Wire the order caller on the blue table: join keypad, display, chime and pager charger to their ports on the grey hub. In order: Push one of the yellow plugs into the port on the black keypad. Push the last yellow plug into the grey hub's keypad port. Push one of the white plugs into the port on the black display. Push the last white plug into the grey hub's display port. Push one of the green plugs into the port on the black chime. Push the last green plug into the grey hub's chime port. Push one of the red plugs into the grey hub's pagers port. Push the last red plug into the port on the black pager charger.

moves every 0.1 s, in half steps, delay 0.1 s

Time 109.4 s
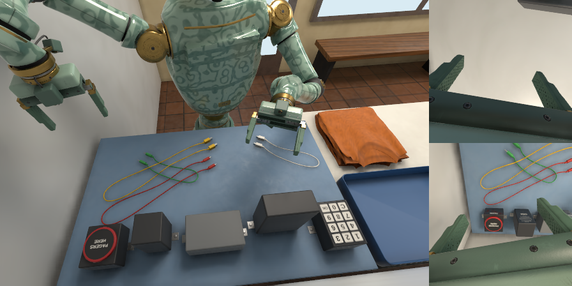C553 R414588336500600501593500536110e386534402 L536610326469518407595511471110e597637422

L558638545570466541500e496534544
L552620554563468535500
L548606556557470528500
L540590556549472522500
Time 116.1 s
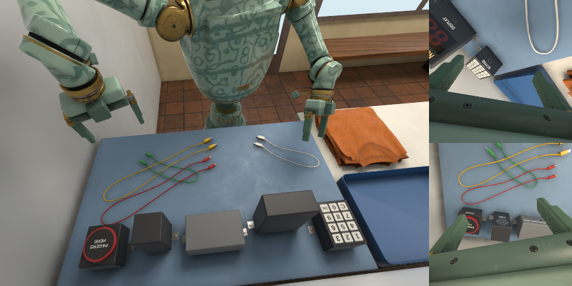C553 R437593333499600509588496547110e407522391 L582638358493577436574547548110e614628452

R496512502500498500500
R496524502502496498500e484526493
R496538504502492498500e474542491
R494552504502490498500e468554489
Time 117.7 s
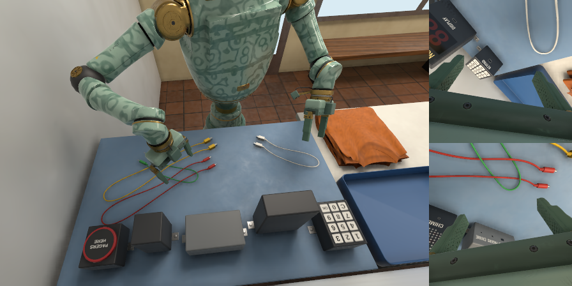C553 R470645334519598496557493582110e400592381 L582637358493577436574547548110e614628452

R600512502481490483500e556584500
R592502504483492485500e554570502
R580496505485494485500e550558502
R564494505489496487500e542546504
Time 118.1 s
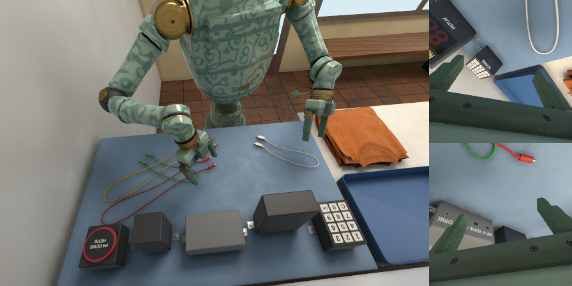C553 R491647335531594484551498586110e413611381 L582638358493577436574547548110e614628452

R546494502492498492500e532534503
R530494501494500494500e522520503
R514496503e510510502
hold
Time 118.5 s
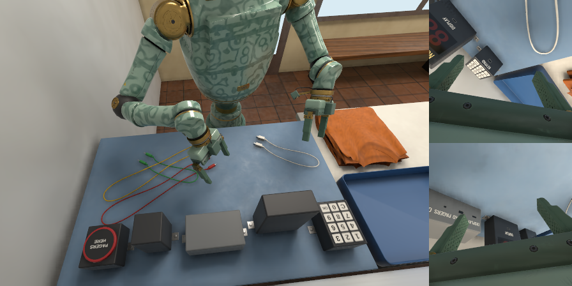C553 R500646335536591479549500587110e420619381 L582638358493577436574547548110e614628452

hold
hold
R500498500500500500460 L483498515500504500460
R500498500500500500460 L465498531500510500460
R500500502500500500460 L458498538500510500460
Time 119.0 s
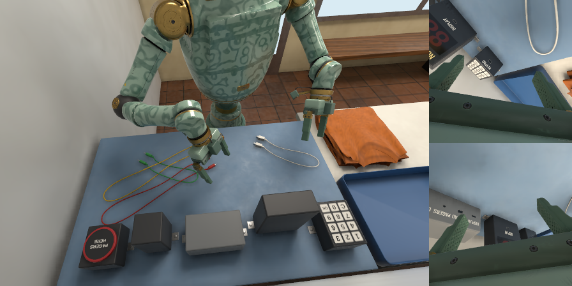C553 R500646335537591479550500587090e420619381 L579637361491577436575547546090e613629453

R500500502500500500460 L462498534500510500460
R500500500500500500464 L477500521500506500465
hold
R500498500
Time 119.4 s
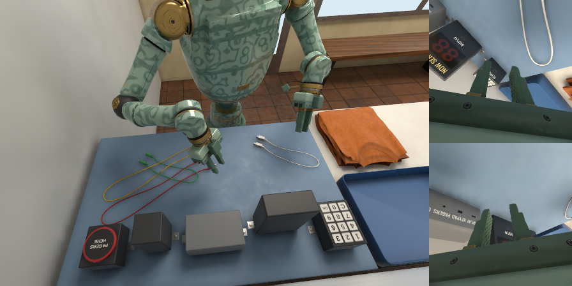C553 R500646335537591479550500587029e420619381 L573637366488577437578547542030e613630455

hold
L500498500
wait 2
R497504512502490502495 L500512500
R495510526502482506500 L500524502
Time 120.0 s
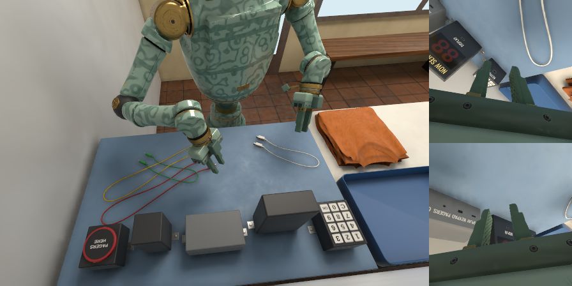C553 R500646335537591479550500587029e420619381 L573637366488577437578547542030e613630455

R492516538504476510500 L500526502
R490520544505470512500 L502524502
R490518546505468512500 L502516500
R492516546503468514500
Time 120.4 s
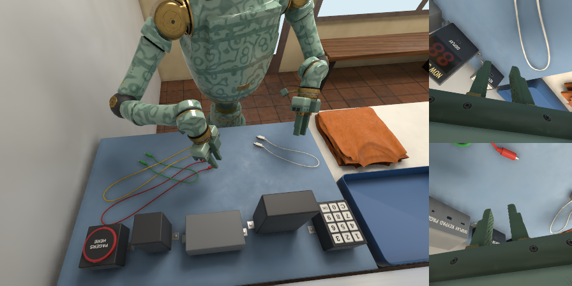C553 R499650344533594490530500595024e418617382 L573643366488577437578547542030e612631458

R492514546503466514500
R490514548503466514500e500500498
R490512548501468514500e502502500
R492512546501468514500
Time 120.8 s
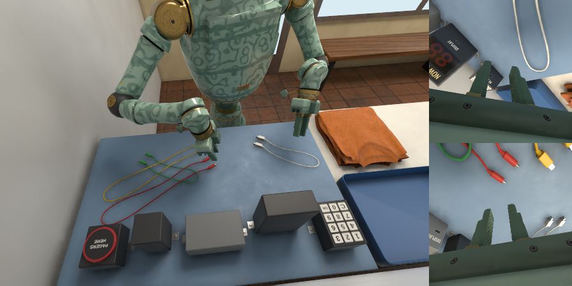C553 R497653354524597498505500600024e418616381 L573644366488577437578547542030e612631458

R492512546499468514500
R490514546499468514500
R490518548497468514500
R490524546497466514500
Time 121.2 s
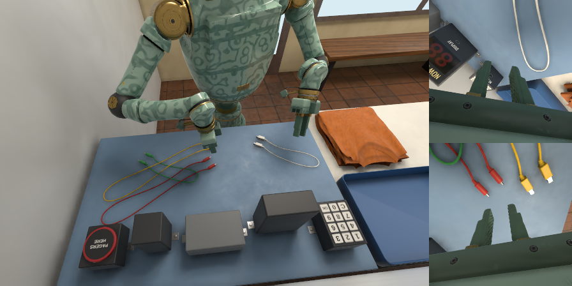C553 R495656363514599502483500599024e418616380 L573644366488577437578547542030e612631458

R492530546497468514500
R492532546495468512500e509522516
R492526540496472510500e507520518
R493520530498480508500e505514514
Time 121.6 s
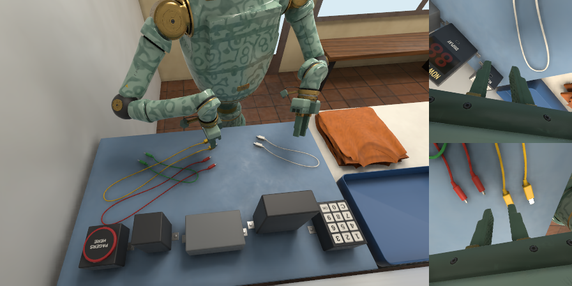C553 R493662373504600501459501591024e420619382 L573644366488577437578547542030e612631458

R497512518498490504500
hold
hold
hold
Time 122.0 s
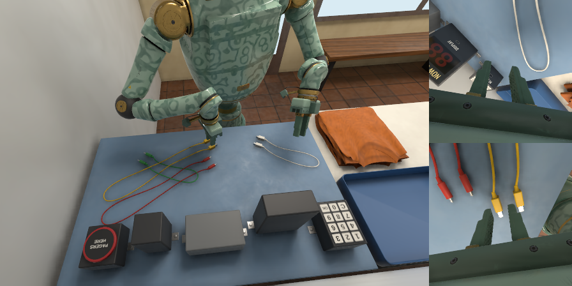C553 R492665377500600499451501587024e420621385 L573644366488577437578547542030e612631458

R508512500498498508500
R518524501493496514500
R520532503493496512500
R512534503496498508500
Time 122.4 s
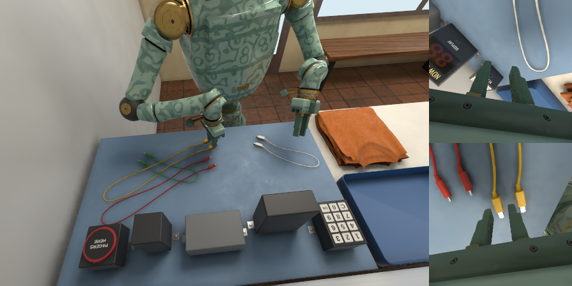C553 R494668377495600497449500586024e425624384 L573644366488577437578547542030e612631458

R504528502
R502520502498500502500
R500510500
hold
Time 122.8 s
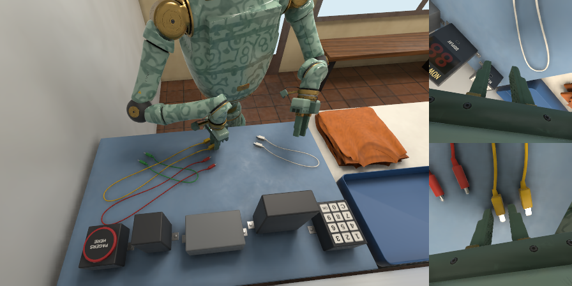C553 R496674377491599495449500586024e429627385 L573643366488577437578547542030e612631458

hold
hold
hold
R504502504507496488500
R508504506511494480500
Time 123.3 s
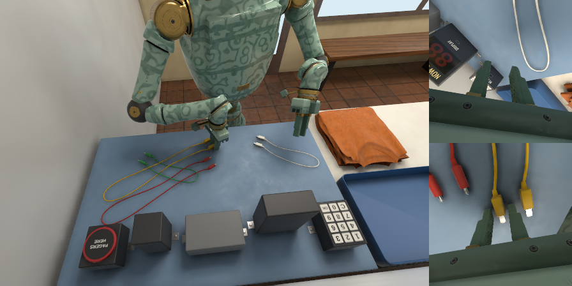C553 R496674377491599494449500586024e429627386 L573643366488577437578547542030e612631458

R504502502509496486500
hold
hold
hold
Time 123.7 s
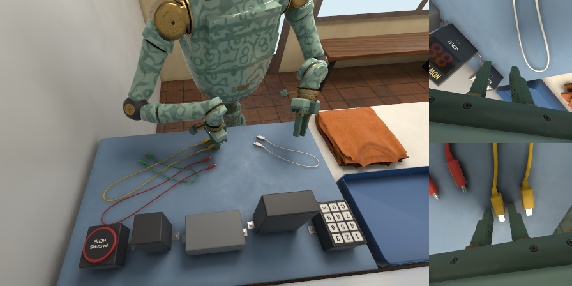C553 R497675378500600501446500584024e425626388 L573643366488577437578547542030e612631458

R500498502500500500475
hold
R500500500
hold
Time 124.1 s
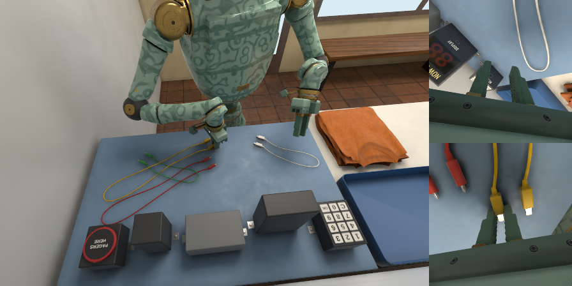C553 R497675378500600501446500584013e425626387 L573643366488577437578547542030e612631458

R500490500502504500500
R500474500506512504500
R508466498510518506500
R522466495516524507500e536494462
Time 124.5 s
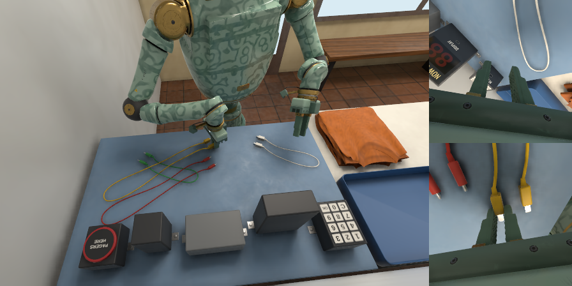C553 R497671378499600503451497587012e427625383 L573643366488577437578547542030e612631458

R536472492518528509500
R547482486518530509500
R553488484520530505500
R555488486520532503500
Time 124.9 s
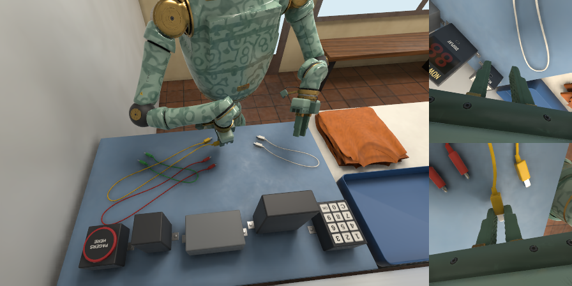C553 R504667376495599515468484594012e435624376 L573644366488577437578547542030e612631458

R553488486520532503500
R553490484520530503500
R553490484518530501500e545500488
R553490484518530499500e542502494
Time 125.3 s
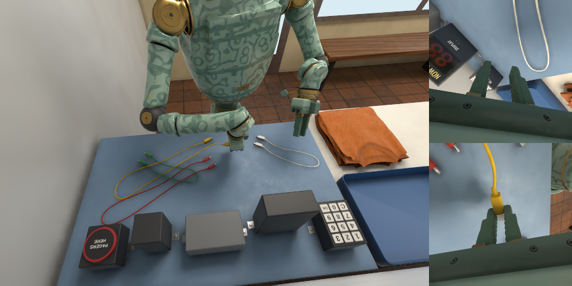C553 R517664372498594533494467594012e449622369 L573644366488577437578547542030e612631458

R553488484520530499500e538502494
R553490484520530497500e536500496
R553490484518530497500e534502499
R553490486518530495500
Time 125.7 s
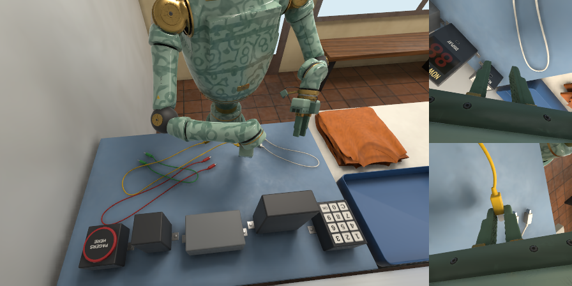C553 R528662369507589545513454588012e456622368 L573644366488577437578547542030e612631458

R553490486518532493500
R553488484516532493500
R553488482516530493500
R553490484516530491500
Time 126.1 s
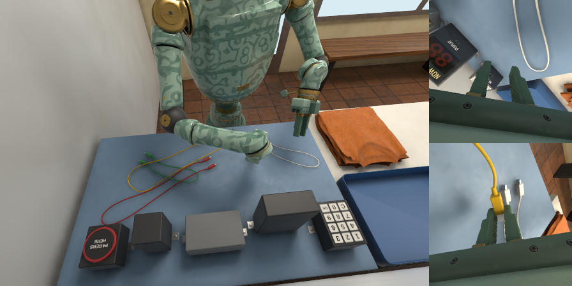C553 R540660365522581554530442575012e463623368 L573644366488577437578547542030e612631458

R553490484516530491500
R551490484517530489500
R553490484515532487500
R553490486515532487500
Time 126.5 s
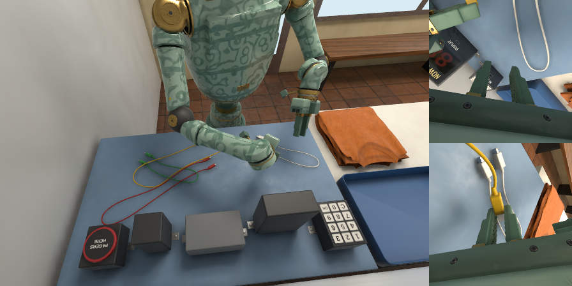C553 R553658361542570557542429556012e469624371 L573644366488577437578547542030e612631458

R551490484513530487500
R551490484513530487500
R551490484513532485500e521520527
R553490484511532484500 L498502498
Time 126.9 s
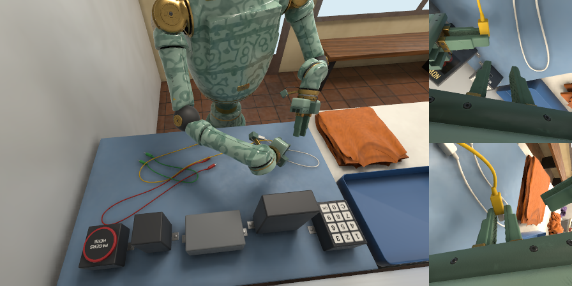C553 R563656358559560554545420540012e473626373 L573644366488577437578547542030e612631458

R549492488509528484500 L498506492
R538492490507524486500 L499512484
R524496493504516490500 L497510484
hold
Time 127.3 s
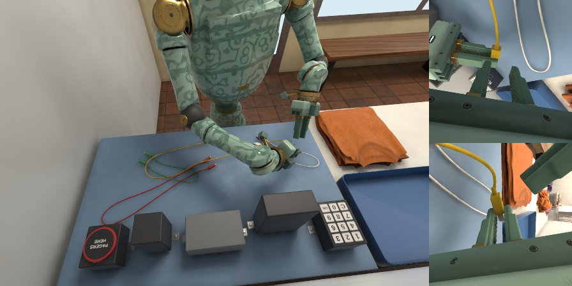C553 R574654355576549544542413524012e477630379 L573645364488577437578547542030e611632457

R502500500 L498500500
R500498500
hold
hold
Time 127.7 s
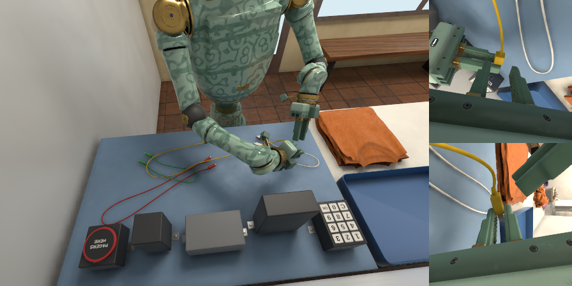C553 R575653355578547542541412522012e477630380 L573646363488577437578547542030e611632457

hold
R498498502
hold
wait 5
L496510494
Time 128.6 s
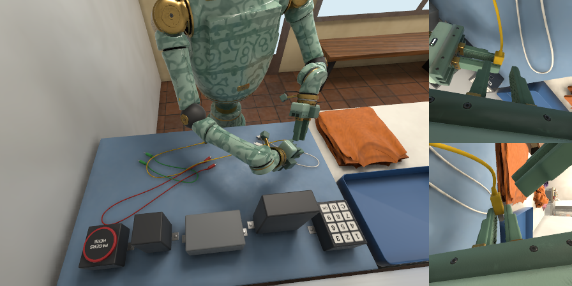C553 R575653355578547542541412523012e477630380 L573646363488577437578547542030e611632457

L491520488
L487526483
L487528481498500500500
L493522484
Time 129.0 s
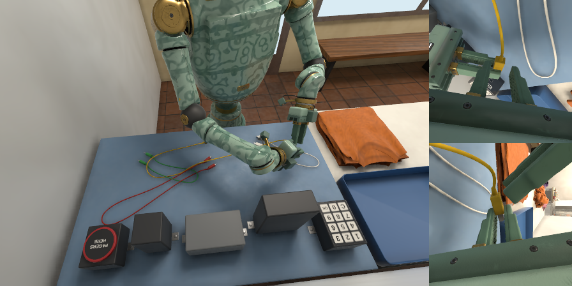C553 R575653355578547542541412523012e477630380 L571650360488577437578547542030e608633455

L498512490
L500504496
hold
hold
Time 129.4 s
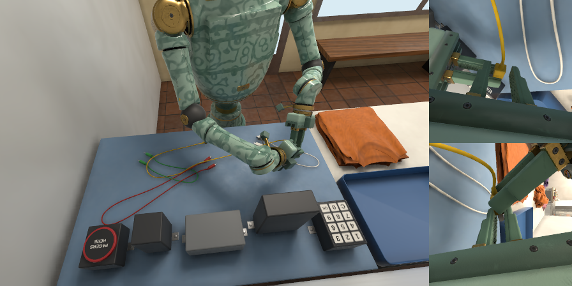C553 R575653355578547542541412523012e477630380 L570653358488576436578547542030e607633455

L498498500500500500470
hold
hold
hold
R500500502500500500513
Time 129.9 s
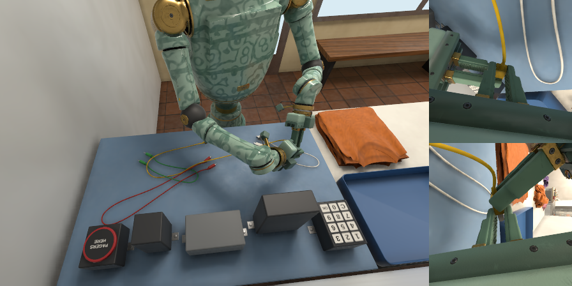C553 R575653355578547542541412523012e477630380 L570653358488576436578547542016e607633455

hold
hold
hold
R492494494
R481484481
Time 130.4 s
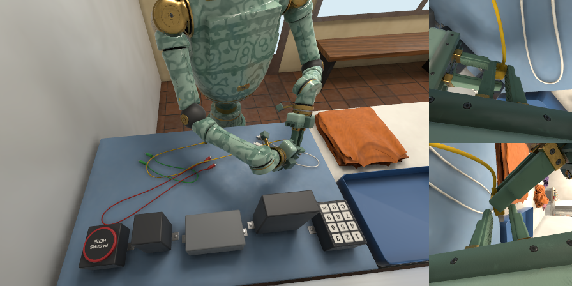C553 R575653355578547542541412523025e477630380 L570653358488576436578547542016e607633455

R465478470498502504500 L508502490502504496500
R453478468494504508500 L525506471507510488500
R443484472487508513500 L540508452509516482500
R439492477481510521500 L551510438511520476500
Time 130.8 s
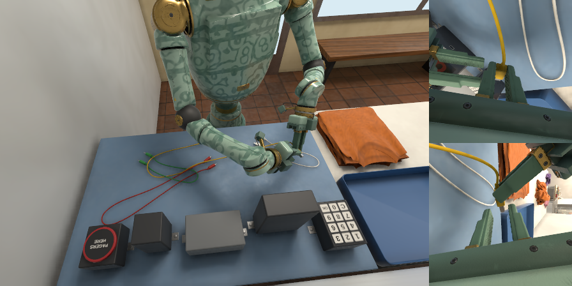C553 R566649349577552538546414525025e468629376 L574654353489579439582541539016e609630448

R437496483479512527500 L559510432511522472500
R437498485477512527500e448494494 L559508432509524472500
R435498485475510527500e450494496 L559510430507524472500
R437498485477508525500 L559512430507524470500
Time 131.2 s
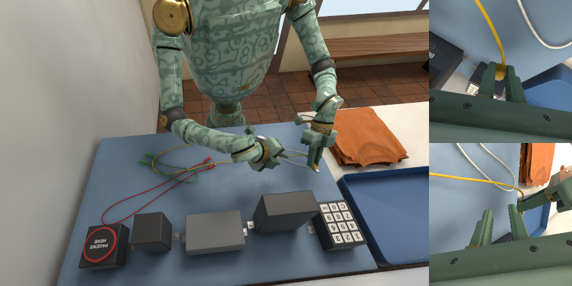C553 R554649345569569523562428532025e459628374 L585656340495584446593523528016e610623437

R440500487479508523500 L555512436505520472500
R448500488479508521500 L544510448503518478500
R464500492485504515500 L529506467501512484500
L513500487
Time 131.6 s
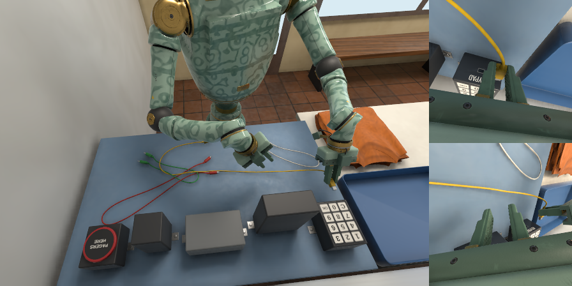C553 R540649341555583503576448539025e448625372 L597659325504587451599502511016e606613423

R498498500 L502500498
hold
hold
hold
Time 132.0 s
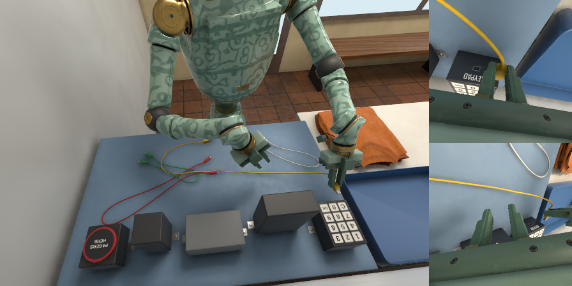C553 R539649341554584502577450539025e448625372 L598660324505587450599500511016e606613423

hold
L480504495
L460512488
L455522482
L459526480
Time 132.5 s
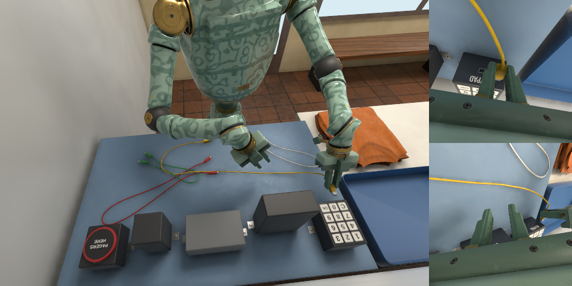C553 R539649341554584503577449539025e448625372 L594661323505587450599500511016e603613421

L475520481
L491512482
L499504484
L501500486
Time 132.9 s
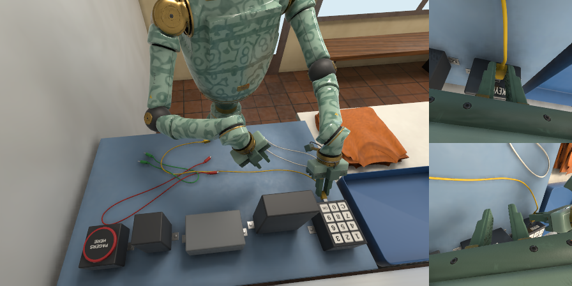C553 R539649341554584503577449539025e448625372 L588666318505587450599500511016e596612417

L503498488
L503500488
hold
hold
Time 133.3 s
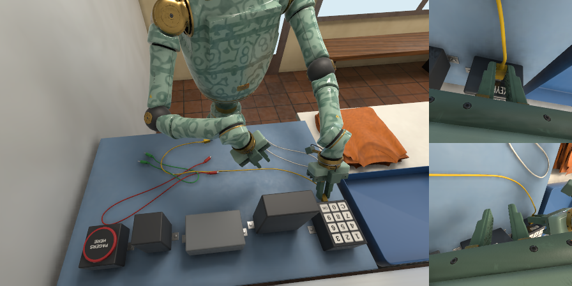C553 R539648341554584502577449539025e448625372 L588666316505587451599501511016e594609414

hold
L500500490
L503500486
L503498484
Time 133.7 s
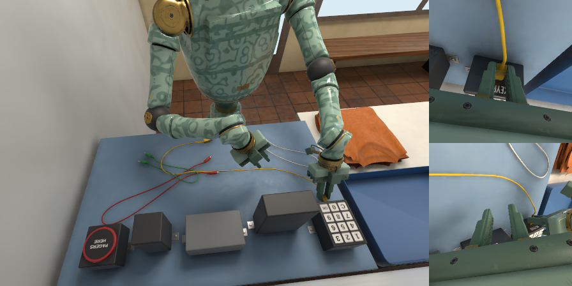C553 R539648341554584502577449539025e448625372 L588666316505587451599500511016e594609414

L503500482
L503500482
L503500484496500498500
hold
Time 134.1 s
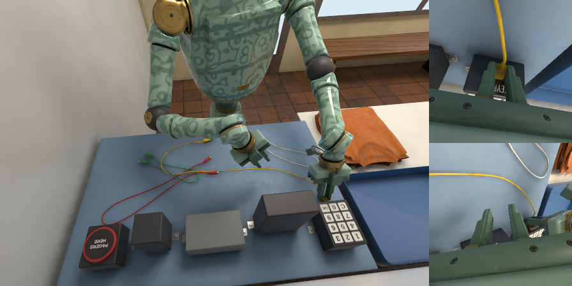C553 R539648341554584502577449539025e448625372 L588666315505587451599500511016e592607412

hold
L501500482492500500500
L503500476490500500500
L503498474498500500500
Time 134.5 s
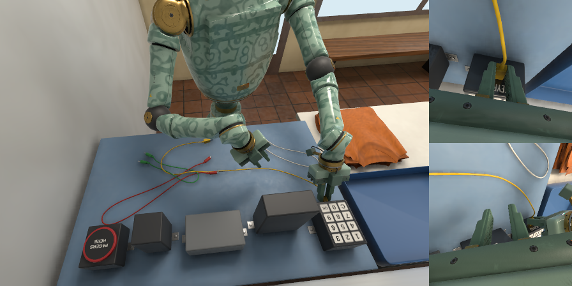C553 R539648342554584502577450539025e448625372 L588666314505587450599500510016e592607412

L503496474506500502500
L503498474500500500500
L503498474488500497500
L502504494500500500500
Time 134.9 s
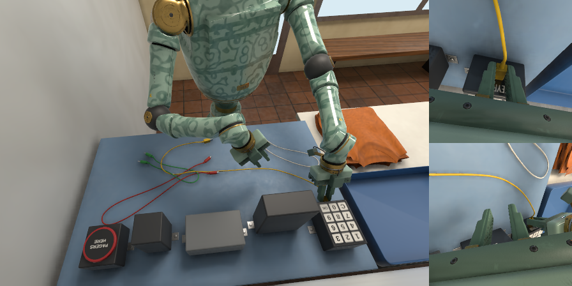C553 R539648342554584502577450539025e448625372 L588666314505589454599500510016e589604409

L500504494504500502500
hold
hold
hold
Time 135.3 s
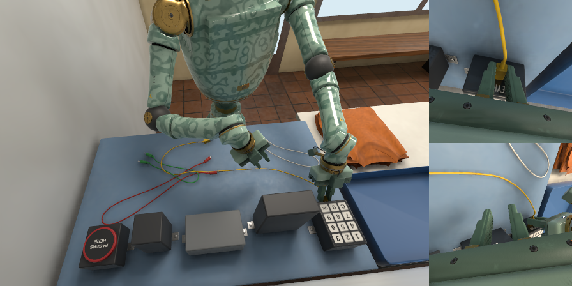C553 R539648341554584502577449539025e448625372 L588666314504590456599500510016e588603409

L500504494494500500500
L498506494492500500500
L498506494494500500500
hold
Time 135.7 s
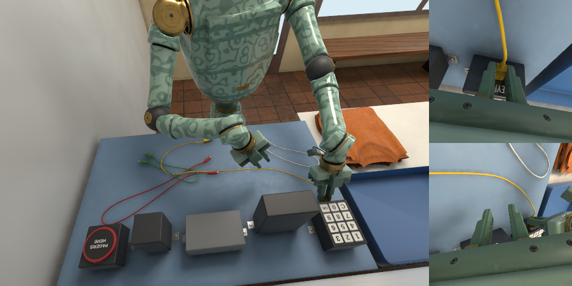C553 R539648341554584502577449539025e448625372 L588666314505589454599500510016e590605410

hold
R482498495494494498504 L498504494498500500512
R462494494490488496500 L500502496
R444490494486484493500 L500492502
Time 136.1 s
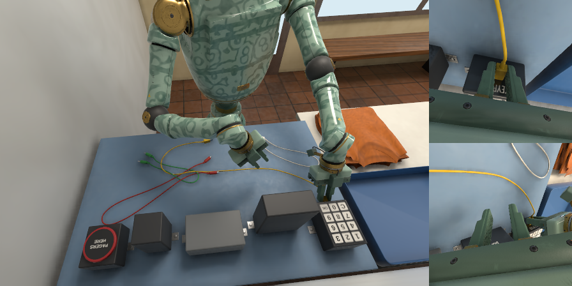C553 R536648341555584502575450543030e446625373 L588667314505588453599500510028e590606411

R434486495482480491500 L495476514500502500497
R430484497480478491500 L487462531500506500500
R432486495480480489500e437492531 L472456545500510500500
R442488493484482489500 L450470556502520500500
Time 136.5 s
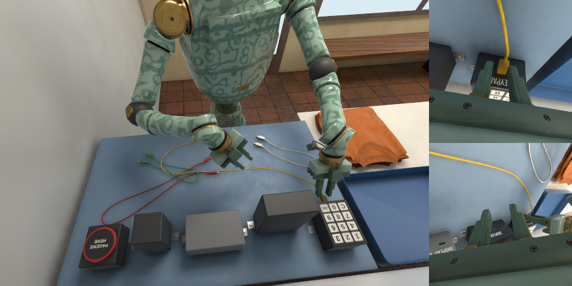C553 R522645339560580500564452560029e432622377 L586661318504588453600500507025e595609414

R456492496490486492500 L425486561504532500500
R476496497494492496500 L415496562504538500500
L413498564504538500500e509522526
L415500564504538500500
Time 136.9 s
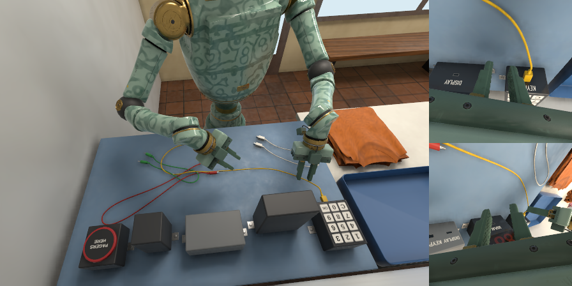C553 R514644338565576500556453569029e423621382 L568657333492589455598499480025e600618424

L413500562504538500500
L411500564504538500500
L413500564504538500500
L413500564504538500500
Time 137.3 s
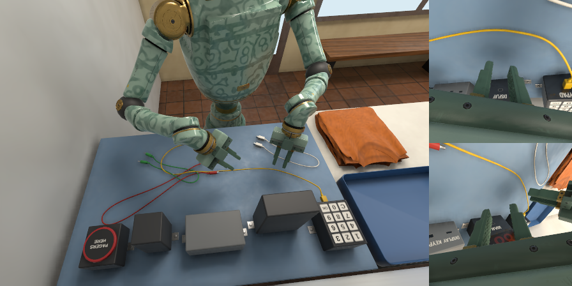C553 R514644338564576500556453568029e423621382 L551657345482590460590499457025e600621427

L413500562504538498500
L411502564504538498500
L413502564502538498500
L415502562502536498500
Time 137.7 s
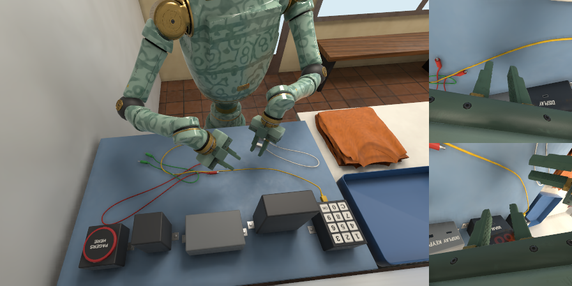C553 R514644338564576500556453568029e423621382 L530657361472591470572499431025e595624428

L415504562504536498500
L415512562502538498500
L413520562502538498500
L415524562502536498500
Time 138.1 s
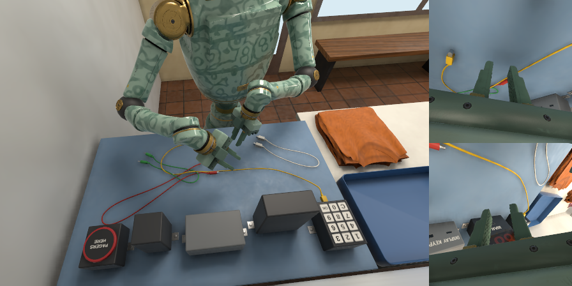C553 R514644338564576500556453568029e423621382 L514660373467592478553499415025e589625427

L419524563502536498500
L430520553502532498500
L444516540502524500500
L469508523500512500500
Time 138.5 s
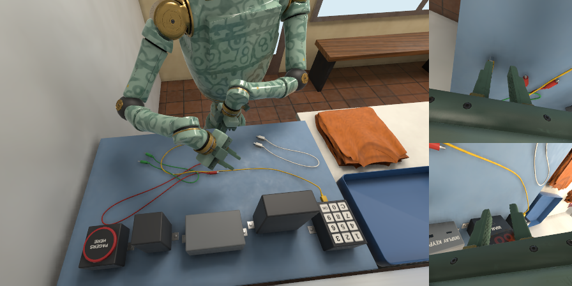C553 R514644338564576500556453568029e423621382 L497664385464593488530499404025e579627426

L492502510500504500500
hold
hold
hold
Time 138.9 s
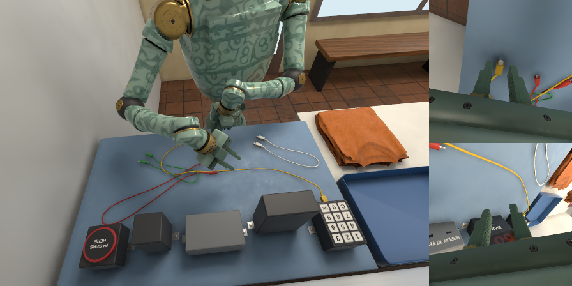C553 R514644338564576500556453568029e423621382 L495665387464593490526500404025e577627426

hold
hold
L502500500
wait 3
L488512495500496500500
